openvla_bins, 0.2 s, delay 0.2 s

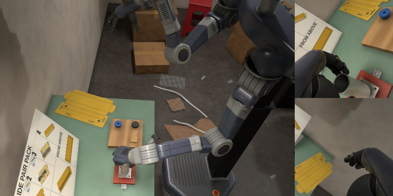R -97 -286 1119, -7 66 75, -100 0 -9, 96, tips 15 -12 123, 21 106 124, 4 106 125, -13 107 122, -28 104 102. L -96 280 1151, -7 66 75, 84 45 -32, 41, tips 15 -18 124, 24 -75 125, 6 -74 125, -10 -42 57, -22 -41 51. Base. Camera 1173, 7 -66 -75

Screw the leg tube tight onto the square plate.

128 128 128 128 128 128 255 128 128 128 128 128 128 128 128 128 128 128 128 128 128 128 128 128 127 133 79 75 111 128 128 128 128 128 128 128 128 128 128 129 132 129 129 130 128 128 128
